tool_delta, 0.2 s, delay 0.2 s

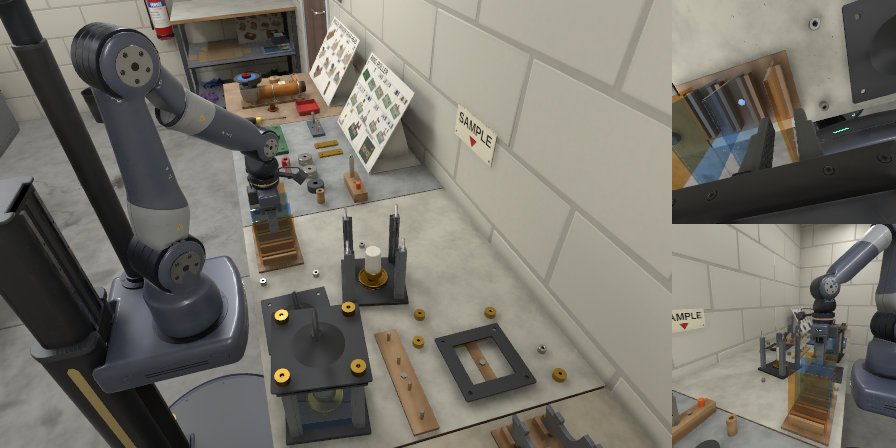R -190 665 832, 0 100 0, 25 0 -97, 24. Base. Camera 1652, -3 63 78, 100 5 0

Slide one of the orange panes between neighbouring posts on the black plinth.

R501500506500500500500 B500500500
